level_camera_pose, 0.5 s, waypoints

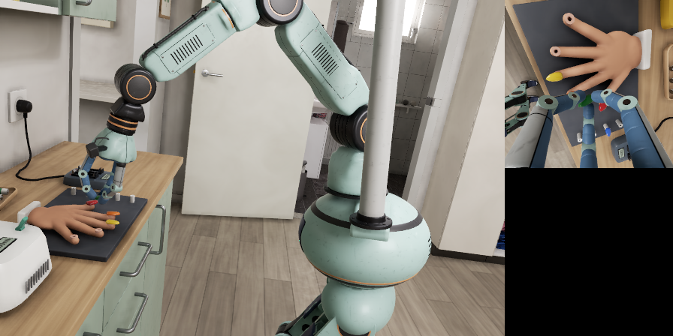R -281 361 871, -23 97 -6, -73 -13 68, 12, tips 0 -14 146, 11 7 146, -12 7 147. Camera 431, 4 28 96, 99 -14 0
R430590468477597494427487568012t500500500i500500500m500500500

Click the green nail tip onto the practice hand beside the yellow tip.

R439592450475597506481489597000t500506498i497498498m507494496
